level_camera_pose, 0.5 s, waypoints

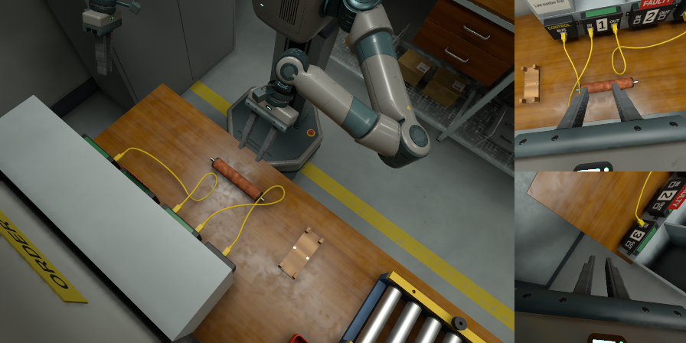R -414 780 671, -20 87 -46, -13 -49 -86, 22. L 30 790 413, -32 86 -40, -77 0 63, 50. Base. Camera 965, 5 91 40, 100 -6 0
R397695418480587454487451414022 L508698353468586460423500563050 B500500500

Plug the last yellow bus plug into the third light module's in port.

done
